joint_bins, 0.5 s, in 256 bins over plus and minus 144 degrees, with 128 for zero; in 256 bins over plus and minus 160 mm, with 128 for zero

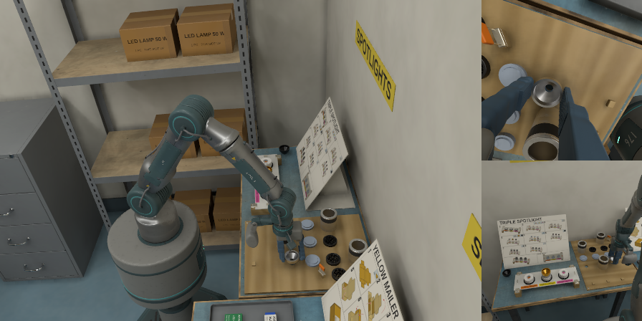R joints 23 28 115 0 38 -109, 476 -189 34, -1 0 -100, -100 7 1, 49. Torso joints 101. Base. Camera 389 -1159 1183, -2 80 -60, 99 -5 -10

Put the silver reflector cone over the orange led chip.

124 119 128 128 137 132 126 128 128 128 128
